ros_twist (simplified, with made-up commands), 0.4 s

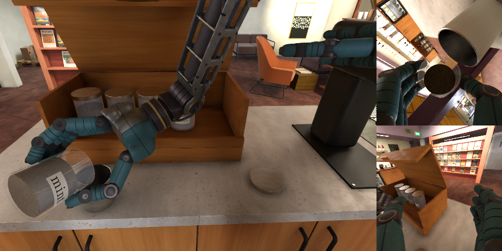R 712 -168 387, 82 55 -17, 55 -83 -7, 202, tips 0 -119 232, 37 116 235, 0 116 235, -37 116 235. L 508 474 153, -40 84 -37, -49 -54 -69, 87, tips 0 60 231, 37 -48 234, 0 -55 234, -37 -55 235. Camera 147 214 487, 86 -6 -51, -7 -100 0

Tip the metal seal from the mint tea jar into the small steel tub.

right_twist: {linear: {x: 0.000, y: 0.000, z: 0.000}, angular: {x: 0.00, y: 0.00, z: 0.00}}
right_gripper: {position: 0.202}
right_thumb: {thumb_x: 0.000, thumb_y: 0.000, thumb_z: 0.000}
right_index: {index_x: 0.000, index_y: 0.000, index_z: 0.000}
right_middle: {middle_x: 0.000, middle_y: 0.000, middle_z: 0.000}
right_ring: {ring_x: 0.000, ring_y: 0.000, ring_z: 0.000}
left_twist: {linear: {x: 0.003, y: -0.011, z: 0.004}, angular: {x: -0.01, y: -0.01, z: -0.01}}
left_gripper: {position: 0.072}
left_thumb: {thumb_x: 0.000, thumb_y: 0.000, thumb_z: 0.000}
left_index: {index_x: 0.000, index_y: 0.000, index_z: 0.000}
left_middle: {middle_x: 0.000, middle_y: 0.000, middle_z: 0.000}
left_ring: {ring_x: 0.000, ring_y: 0.000, ring_z: 0.000}
